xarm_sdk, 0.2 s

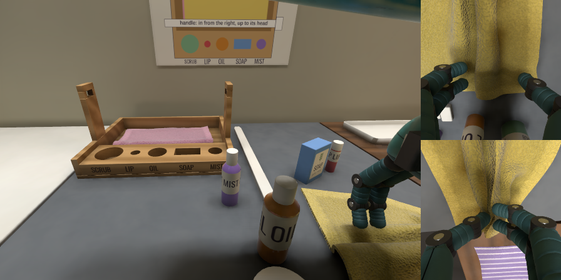R 300 -398 813, 0 0 -100, 99 -15 0, 1, tips 0 -9 145, 12 10 146, -12 9 146. L 298 -235 805, 0 0 -100, -99 14 0, 63, tips 0 43 146, 12 -37 147, -12 -37 147. Base. Head -9 26. Camera 194 -14 998, 89 -14 -43, -15 -99 0
right.set_servo_cartesian([300.3, -398.1, 812.5, 179.8, 0.2, 81.5])
right.set_gripper_position(9)
right.move_thumb(0.0, -9.0, 144.7)
right.move_index(11.5, 9.6, 145.9)
right.move_middle(-11.5, 9.3, 146.5)
left.set_servo_cartesian([297.6, -235.4, 805.1, 179.9, -0.1, -97.8])
left.set_gripper_position(423)
left.move_thumb(0.0, 43.2, 145.7)
left.move_index(11.5, -36.8, 146.8)
left.move_middle(-11.5, -36.6, 146.6)
base.move(0.0, 0.0, 0.0)
head.move(-8.6, 25.8)

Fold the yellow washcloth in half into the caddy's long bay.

right.set_gripper_position(0)
right.move_thumb(0.0, 2.7, 139.0)
right.move_index(11.5, 0.8, 142.1)
right.move_middle(-11.5, -0.7, 142.4)
left.set_servo_cartesian([306.9, -233.8, 808.1, 179.8, -0.1, -97.7])
left.set_gripper_position(383)
left.move_thumb(0.0, 42.2, 145.7)
left.move_index(11.5, -32.8, 146.8)
left.move_middle(-11.5, -32.7, 146.6)
base.move(-0.1, 0.0, 0.0)
head.move(-8.5, 25.8)
